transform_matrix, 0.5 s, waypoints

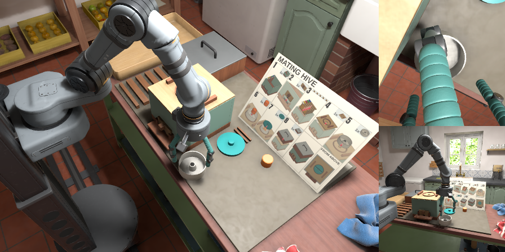R 402 -301 105, 0 0 -100, 97 -23 0, 114. Camera 85 -747 942, 35 52 -78, 83 -56 0
matrix: 0.229 0.974 -0.003 0.402 0.973 -0.229 -0.004 -0.301 -0.005 -0.002 -1.000 0.105; gripper: 0.114

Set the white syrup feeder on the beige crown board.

matrix: 0.225 0.974 -0.004 0.401 0.974 -0.225 -0.003 -0.302 -0.004 -0.003 -1.000 0.042
